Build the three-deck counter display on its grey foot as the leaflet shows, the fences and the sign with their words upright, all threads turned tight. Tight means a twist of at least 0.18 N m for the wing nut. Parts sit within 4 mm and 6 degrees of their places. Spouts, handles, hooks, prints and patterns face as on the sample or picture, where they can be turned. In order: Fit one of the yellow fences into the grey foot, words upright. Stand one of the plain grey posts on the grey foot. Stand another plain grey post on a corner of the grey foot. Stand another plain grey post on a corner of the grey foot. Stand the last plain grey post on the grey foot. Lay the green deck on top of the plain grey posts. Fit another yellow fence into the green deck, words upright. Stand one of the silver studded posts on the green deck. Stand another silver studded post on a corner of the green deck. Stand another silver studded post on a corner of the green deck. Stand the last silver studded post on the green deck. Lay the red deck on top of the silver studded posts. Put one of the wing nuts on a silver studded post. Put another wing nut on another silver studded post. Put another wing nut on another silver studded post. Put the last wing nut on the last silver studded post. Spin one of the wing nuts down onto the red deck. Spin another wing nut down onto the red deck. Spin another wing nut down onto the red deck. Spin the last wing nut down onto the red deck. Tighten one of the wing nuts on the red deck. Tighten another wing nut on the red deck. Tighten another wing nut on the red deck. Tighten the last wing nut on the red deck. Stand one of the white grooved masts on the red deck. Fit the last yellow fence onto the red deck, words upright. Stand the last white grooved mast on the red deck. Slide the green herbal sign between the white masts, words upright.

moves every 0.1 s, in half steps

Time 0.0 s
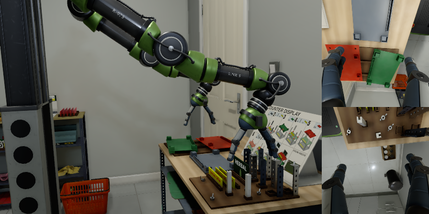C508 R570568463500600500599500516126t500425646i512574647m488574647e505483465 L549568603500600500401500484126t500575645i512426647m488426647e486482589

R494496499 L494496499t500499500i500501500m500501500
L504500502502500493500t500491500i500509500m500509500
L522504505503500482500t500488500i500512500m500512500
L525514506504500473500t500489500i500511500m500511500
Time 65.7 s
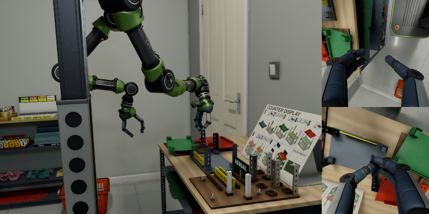C508 R548574594483598489439498579000t500494644i512505645m488505646e498511543 L465581612537593503408537489042t500530646i512471647m488471647e379498599

R404508549488418504500
R441530529493450503500
R475538510497478503500
R493528501
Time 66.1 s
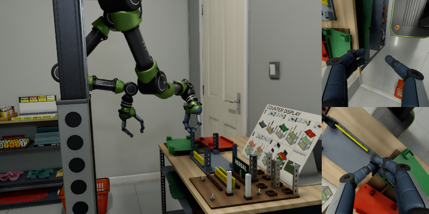C508 R538579599486597480418500557000t500494644i512505645m488505646e491512545 L465581612537593503408537489042t500530646i512471647m488471647e379498599

hold
R499502498502500499500
hold
hold
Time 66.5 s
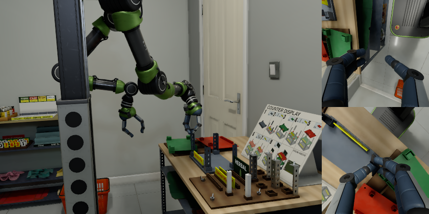C508 R538580599486597480418500557000t500494644i512505645m488505646e490512545 L465581612537593503408537489042t500530646i512471647m488471647e379498599

hold
R502502499505500503500
R503506497508500507500
R505510496511500507500
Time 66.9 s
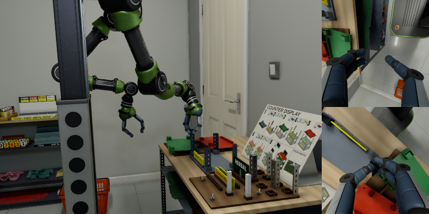C508 R538581599484597483418497557000t500494644i512505645m488505646e491512545 L465581612537593503408537489042t500530646i512471647m488471647e379498599

R503512497
R500512497
R499512498
R499512498
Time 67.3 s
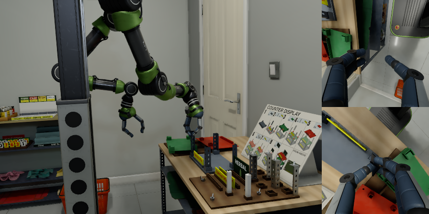C508 R538583599483597485418495557000t500494644i512505645m488505646e491513544 L465581612537593503408537489042t500530646i512471647m488471647e379498599

R499512498
R499512498
R500512497
R500514497
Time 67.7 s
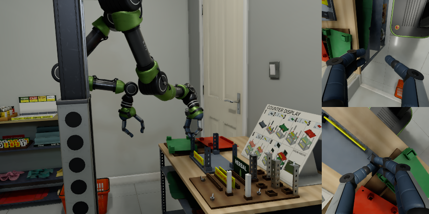C508 R538585599483597485418495557000t500494644i512505645m488505646e491513544 L465581612537593503408537489042t500530646i512471647m488471647e379498599

R500514497
R499514498
R499512498
hold
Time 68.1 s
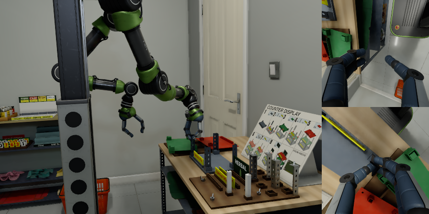C508 R538588599483597485418495557000t500494644i512505645m488505646e492512545 L465581612537593503408537489042t500530646i512471647m488471647e379498599

hold
hold
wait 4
R499498496
hold
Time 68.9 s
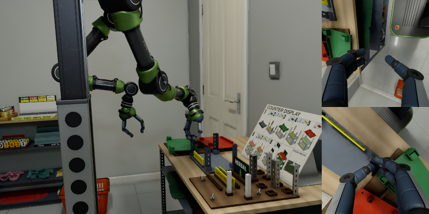C508 R538588599483597485418495557000t500494644i512505645m488505646e492512545 L465581612537593503408537489042t500530646i512471647m488471647e379498599

Rt500509496m500490496
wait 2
Rt500506497i500495498m500494497
Rt500501500i500499500m500499500
Rt500499500i500501500m500501500
Rt500498500i500503500m500503500
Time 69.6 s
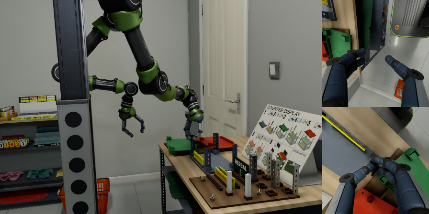C508 R538588599483597485418495557000t500493645i512507646m488506646e491512545 L465581612537593503408537489042t500530646i512471647m488471647e379498599

Rt500497500i500504500m500504500
Rt500493500i500507500m500508500
Rt500492500i500508500m500509500
Rm500506500
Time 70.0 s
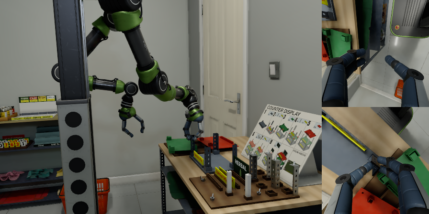C508 R538588599483597485418495557011t500486645i512514646m488514646e491512545 L465581612537593503408537489042t500530646i512471647m488471647e379498599

Rt500496501i500503501
hold
R499492498i500501501
R499472498
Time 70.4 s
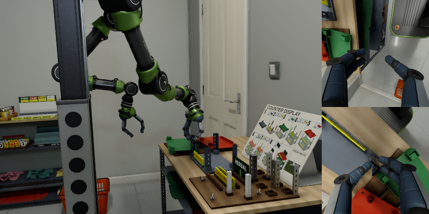C508 R538587599483597485418495557016t500483646i512516647m488516646e491512545 L465581612537593503408537489042t500530646i512471647m488471647e379498599

R500450497500498500500
R501430494
R507424477503492503500t500494500i500506500m500507500
R522428438508482507500t500488500i500512500m500513500
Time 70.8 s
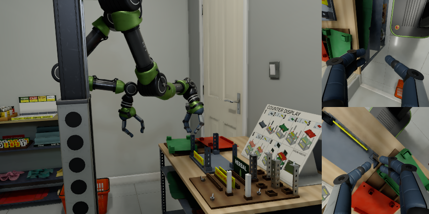C508 R539576598483597485417494555021t500480646i512518647m488518646e490514542 L465581612537593503408537489042t500530646i512471647m488471647e379498599

R537444396513468510500
R548466361519458508500
R549486347521452504500
R546498347520452499500m500501500
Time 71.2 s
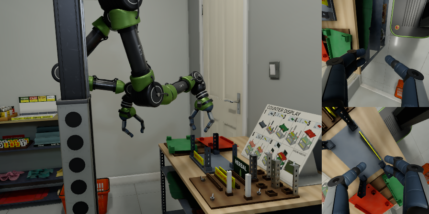C508 R547571576481598492407485532040t500471646i512528647m488528646e485522524 L465581611537593503408537489042t500530646i512471647m488471647e379498599

R539500363519458495500
R529500392515468493500
R519500425511478494500
R510500461
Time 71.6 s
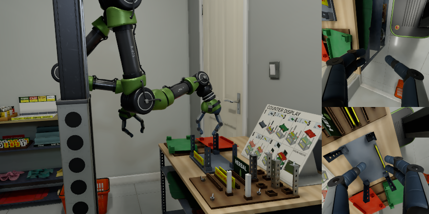C508 R552571558485599497402486513040t500471646i512528647m488528646e477526509 L465581611537593503408537489042t500530646i512471647m488471647e379498599

hold
hold
hold
hold
hold
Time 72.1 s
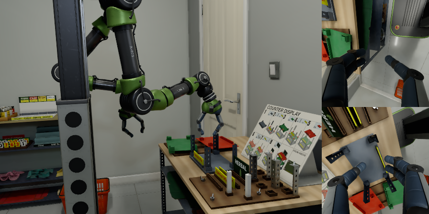C508 R552571557486599497402486512040t500471646i512528647m488528646e476526508 L465581611537593503408537489042t500530646i512471647m488471647e379498599

R500500500
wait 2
B500502500
B500508500
B500517500
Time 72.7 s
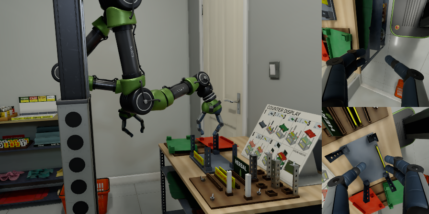C508 R552571559486599498402486512040t500471646i512528647m488528646e476526509 L465580613537593503408537489042t500530646i512471647m488471647e379498600

B500528500
B500538500
B500547500
B500553500
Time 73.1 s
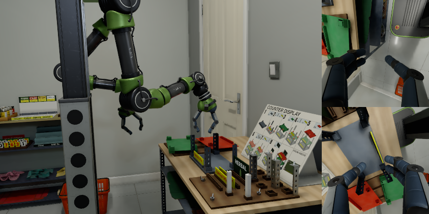C508 R549571576486599498402486512040t500471646i512528647m488528646e473526524 L462581629537593503408537489042t500530646i512471647m488471647e377498614

B500559500
B500562500
R499500498 B500564500
B500564500
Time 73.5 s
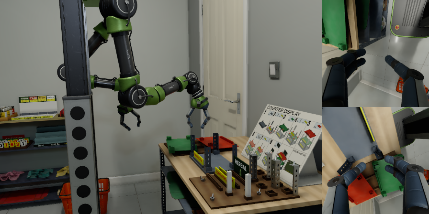C508 R544571601486599497402486512040t500471646i512528647m488528646e468526549 L457581655537593503408537489042t500530646i512471647m488471647e372498640

B500562500
B500559500
B500553500
B500547500
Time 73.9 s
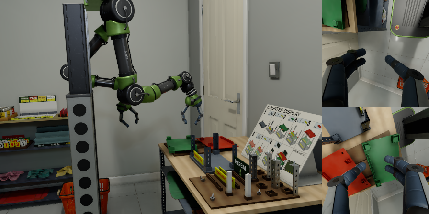C508 R540571626486599497402486513040t500471646i512528647m488528646e464526573 L453581680537593503408537489042t500530646i512471647m488471647e367498664

B500538500
B500529500
B500518500
B500508500
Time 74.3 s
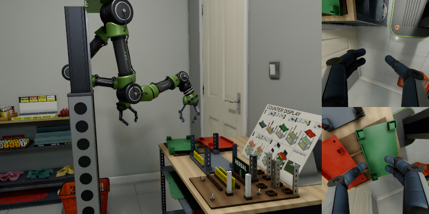C508 R538571636486599497402486513040t500471646i512528647m488528646e461526586 L451581690537593503408537489042t500530646i512471647m488471647e365498678

hold
hold
hold
hold
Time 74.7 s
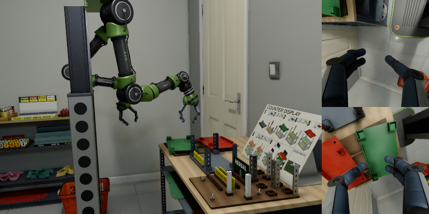C508 R538571635486599498402486513040t500471646i512528647m488528646e461526586 L451581689537593503408537489042t500530646i512471647m488471647e365498677

hold
hold
hold
hold
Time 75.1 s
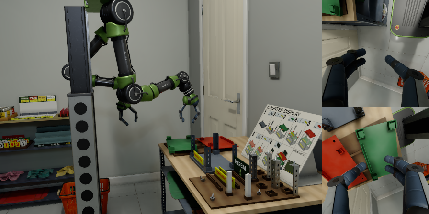C508 R538571636486599497402486513040t500471646i512528647m488528646e461526586 L451581690537593503408537489042t500530646i512471647m488471647e365498677

hold
R505512481502496496500 L516500495500514500500
R508526462502490493500 L538504493502532499500
R517548432504484486500 L570506488504558499500
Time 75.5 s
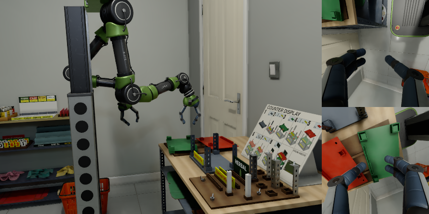C508 R539574632488599498401488509040t500471646i512528647m488528646e460527585 L455581689537593500407537499042t500530646i512471647m488471647e366500680

R523566414506480482500 L595508480509580498500
R522590413505482481500 L618510471514596499500
R519602428505484483500 L630510464523606500500
R512596454503490487500 L640510457528608500500
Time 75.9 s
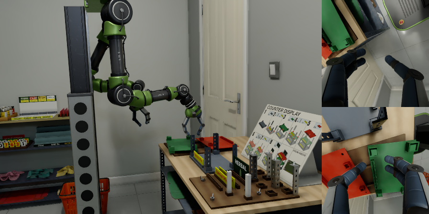C508 R543589619498600500400498499040t500471646i512528647m488528646e451527578 L474583684534593488422535551042t500530646i512471647m488471647e382512694

R505576478 L643508451536608500500
R499546493 L645510447541606503500
L643514444545604502500
L630530444545594505500
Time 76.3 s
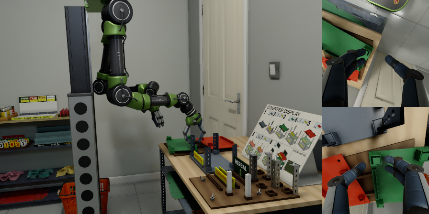C508 R543596617500600500400500497040t500471646i512528647m488528646e450527578 L499585675526596491468517593042t500530646i512471647m488471647e407523697

L609546451542580505500
L572556465531552503500
L535554482
L509538495
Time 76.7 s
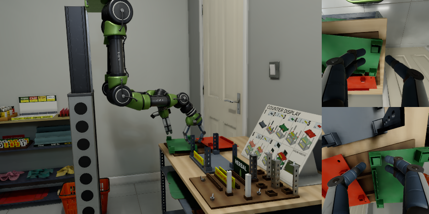C508 R543597617500600500400500497040t500471646i512528647m488528646e449527578 L511594670522598501497500600042t500530646i512471647m488471647e423527692

L498520501500502500500
hold
hold
hold
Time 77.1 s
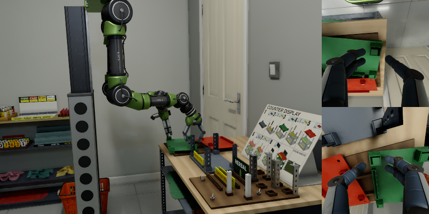C508 R543596617500600500400500497040t500471646i512528647m488528646e449527578 L510596670522598501498500600042t500530646i512471647m488471647e424527692

hold
L499498498
hold
L499496498
hold
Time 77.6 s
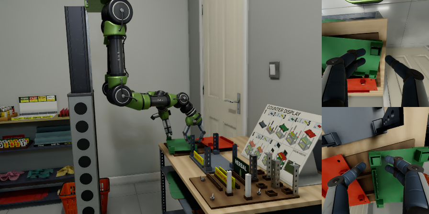C508 R543596617500600500400500497040t500471646i512528647m488528646e449527578 L511596670522598501497500600042t500530646i512471647m488471647e424527692

hold
L500500500
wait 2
R498508501 L497508500500500497500
R498518501 L496518501
